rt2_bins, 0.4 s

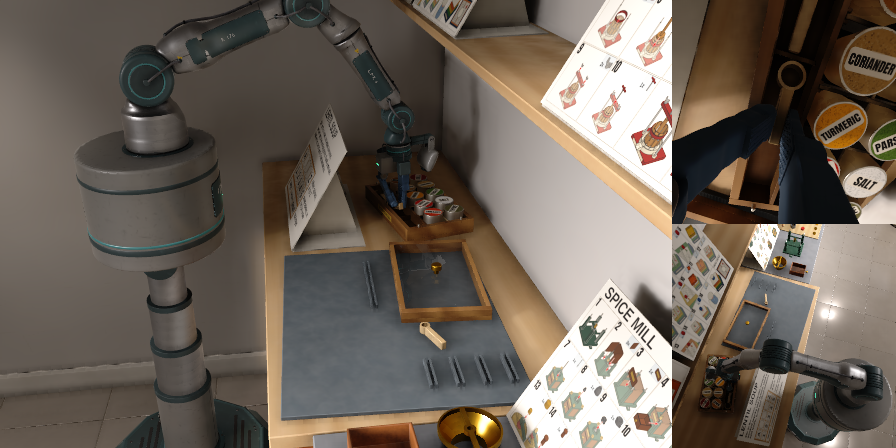R 651 64 50, 4 0 -100, 98 19 4, 10. Base. Camera 321 -1683 847, 8 90 -43, 99 -10 -4

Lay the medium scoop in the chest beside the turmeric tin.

0 127 129 126 128 128 128 254 128 128 128
